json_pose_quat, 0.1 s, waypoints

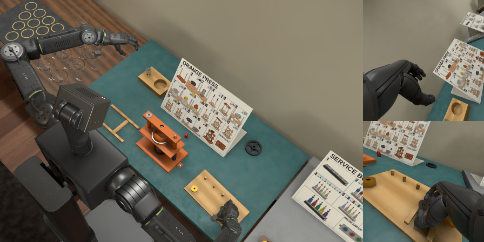R 419 -396 13, 3 47 -88, 99 11 9, 16, tips 14 20 90, 14 59 92, 5 36 62, -8 34 56, -18 33 50. L 560 312 377, 35 -25 -90, -74 52 -43, 48, tips 12 -9 105, 17 -70 106, 3 -70 106, -11 -70 102, -23 -72 92. Base. Camera -141 -567 1622, 41 32 -85, 68 -73 5
{"right": {"position": [0.419, -0.396, 0.013], "rotation": [0.148, -0.641, -0.729, -0.190], "gripper": 0.016, "thumb": [0.014, 0.020, 0.090], "index": [0.014, 0.059, 0.092], "middle": [0.005, 0.036, 0.062], "ring": [-0.008, 0.034, 0.056], "little": [-0.018, 0.033, 0.050]}, "left": {"position": [0.560, 0.312, 0.377], "rotation": [0.101, -0.449, 0.866, -0.195], "gripper": 0.048, "thumb": [0.012, -0.009, 0.105], "index": [0.017, -0.070, 0.106], "middle": [0.003, -0.070, 0.106], "ring": [-0.011, -0.070, 0.102], "little": [-0.023, -0.072, 0.092]}, "base": [0.000, 0.000, 0.000]}

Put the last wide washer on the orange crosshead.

{"right": {"rotation": [0.150, -0.643, -0.728, -0.184], "gripper": 0.013, "thumb": [0.014, 0.021, 0.090], "index": [0.014, 0.057, 0.092], "middle": [0.005, 0.037, 0.063]}, "left": {"position": [0.560, 0.313, 0.377], "rotation": [0.102, -0.450, 0.866, -0.194], "thumb": [0.013, -0.009, 0.105], "index": [0.017, -0.069, 0.106]}}
